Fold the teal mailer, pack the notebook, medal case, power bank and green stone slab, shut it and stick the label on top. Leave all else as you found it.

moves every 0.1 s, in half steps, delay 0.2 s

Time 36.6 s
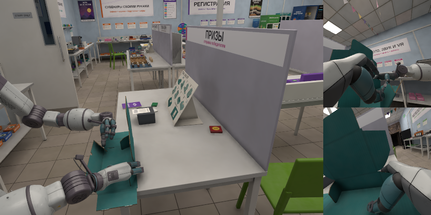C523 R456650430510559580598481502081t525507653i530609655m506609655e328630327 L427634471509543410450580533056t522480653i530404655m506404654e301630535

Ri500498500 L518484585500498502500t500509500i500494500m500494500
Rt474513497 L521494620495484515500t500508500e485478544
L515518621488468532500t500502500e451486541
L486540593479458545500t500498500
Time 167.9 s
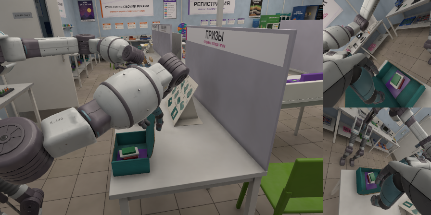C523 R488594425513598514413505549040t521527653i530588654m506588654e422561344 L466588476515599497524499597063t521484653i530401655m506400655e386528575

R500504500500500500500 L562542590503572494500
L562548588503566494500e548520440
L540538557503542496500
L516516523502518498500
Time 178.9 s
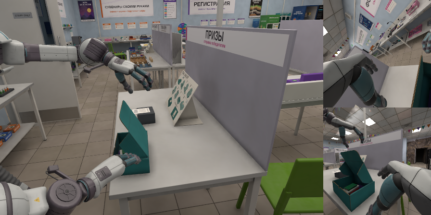C523 R457626400501567575585459535119t521486652i530630653m506630655e359557280 L474568468543589515419531549092t521499653i530386655m506386654e382545577

R539544573539516559500 L516556407473454535500e565540384
R538548587540516557500 L499556424478460530500e542540408
R527548579532514547500 L492548447484472521500
R515526548517508526500 L493526472
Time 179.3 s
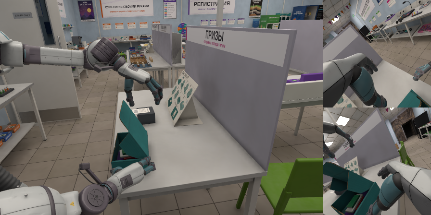C523 R467631412487540591598490519119t521486652i530630653m506630655e372566290 L480576446513599506402512515092t521499653i530386655m506386654e400551551

hold
L498498500500500498500
R496500499 L498498500
hold
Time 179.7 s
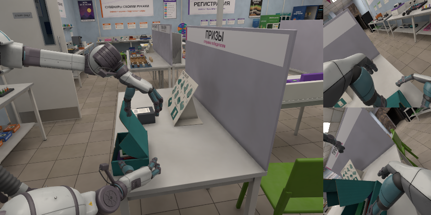C523 R471637423485522596599510513119t521486652i530630653m506630655e379574298 L479583439503600500400503502092t521499653i530386655m506386654e403555543

hold
hold
hold
L498498500
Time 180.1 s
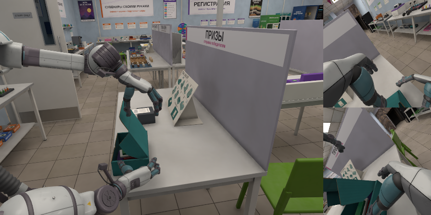C523 R470637423486523596599509512119t521486652i530630653m506630655e378574298 L479583439504600500400504502092t521499653i530386655m506386654e403555543

hold
hold
hold
hold
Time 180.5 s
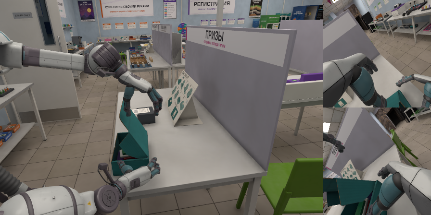C523 R470637423486523596599509512119t521486652i530630653m506630655e378574298 L478583439504600500400504502092t521499653i530386655m506386654e403555543

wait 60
R491500523507502504500 L480510500
R483498544515506509500 L461520501
R477498555518510510500 L453526501
R483494548517514505500 L457522500
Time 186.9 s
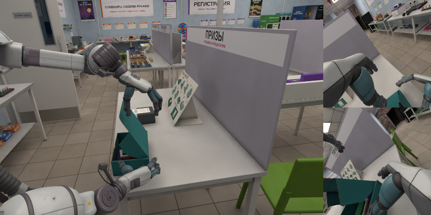C523 R470636424486522597599510512119t521486652i530630653m506630655e378575298 L477583439504600500400504502092t521499653i530386655m506386654e403556543

R486496538514520503500 L462522497e492510511
R488496528510524502500 L466522495500502502500
R493498515506518501500 L468522496
L466522497
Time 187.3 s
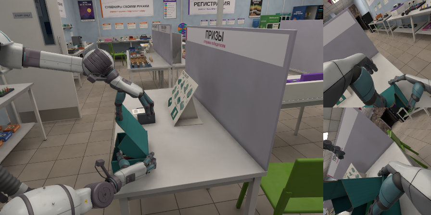C523 R467635434494510599599513505119t521486652i530630653m506630655e371589302 L469588439504600500400504502092t521498653i530386655m506386654e400560546

L464530497
Rt501500500 L464538497
Rt503501500 L468548498500500498500t501502500
Rt505501501 L472554499t501503500e486526508
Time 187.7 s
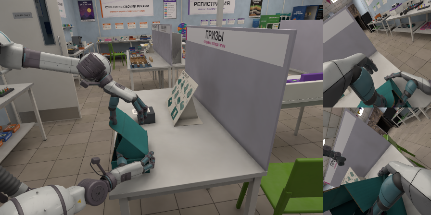C523 R466635436502508600599514497119t519486651i530630653m506630655e363599305 L462593438504600499400504502090t521497653i530386655m506386654e398563548

Rt508502501e507490495 L482558498501500494500
Rt509502502 L492560498502500492500
Rt510503502 L504562501500500488500t500503500
Rt511502502 L514562503499500485500
